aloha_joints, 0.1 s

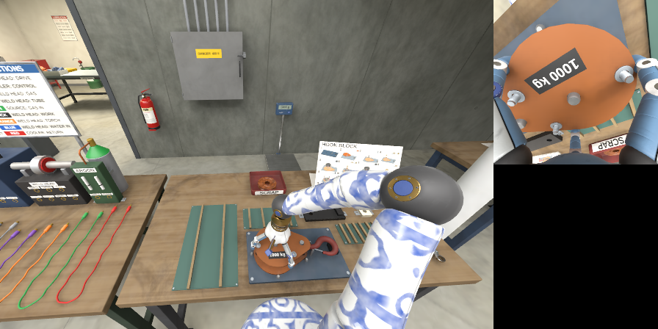R joints 45 35 60 131 -50 39 19, 408 38 51, 4 2 -100, 85 53 4, 142, tips 0 -91 136, 76 39 140, -76 42 139. Torso joints 576. Base. Camera 27 151 743, 80 0 -60, -1 -100 0
[0.789, 0.610, 1.041, 2.280, -0.880, 0.679, 0.332, 1.00, 0.000, -0.091, 0.136, 0.076, 0.039, 0.140, -0.076, 0.042, 0.139, 0.576, 0.000, 0.000, 0.000]

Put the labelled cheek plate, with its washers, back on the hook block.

[0.785, 0.622, 1.040, 2.269, -0.874, 0.696, 0.322, 1.00, 0.000, 0.006, 0.126, 0.006, 0.007, 0.021, -0.008, 0.006, 0.020, 0.576, 0.000, 0.000, 0.000]
